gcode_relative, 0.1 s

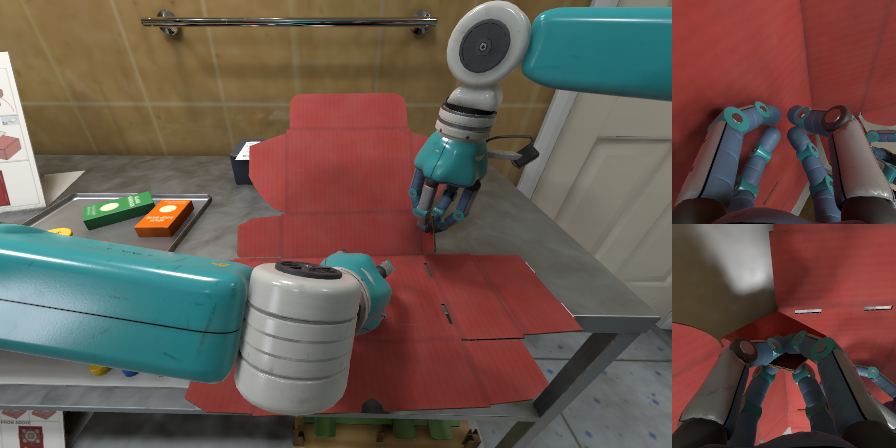R 497 -137 832, 3 7 -100, -69 73 3, 0, tips 0 -5 123, 7 0 123, 0 9 123, -8 0 122. L 430 -38 781, 75 -28 -60, 64 53 56, 13, tips 0 13 123, 13 0 123, 0 -13 123, -13 0 123. Base. Head 0 34. Camera 164 0 1056, 83 0 -56, 0 -100 0

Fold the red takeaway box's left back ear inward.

T1 G91 G1 X-2.7 Y5.5 Z-2.4 A-1.3 B0.7 C-4.9 S0.0
T2 G91 G1 X0.0 Y0.0 Z0.0 A0.0 B0.0 C0.0 S37.7
